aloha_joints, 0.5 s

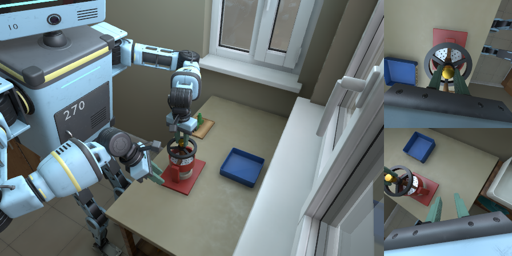R joints 94 42 -84 116 -113 66 35, 482 -90 237, 39 36 -85, 67 -74 -1, 30. L joints 92 33 -82 105 -99 94 -23, 443 126 195, 1 -1 -100, -100 6 -1, 27. Torso joints 496. Base. Camera 808 -501 877, -35 68 -64, 88 47 2
[1.599, 0.575, -1.431, 1.832, -1.725, 1.637, -0.393, 0.24, 1.640, 0.729, -1.464, 2.031, -1.978, 1.158, 0.619, 0.28, 0.496, 0.000, 0.000, 0.000]

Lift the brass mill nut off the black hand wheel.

[1.580, 0.571, -1.390, 1.831, -1.731, 1.673, 0.653, 0.00, 1.641, 0.730, -1.463, 2.035, -1.978, 1.159, 0.621, 0.28, 0.496, 0.000, 0.000, 0.000]
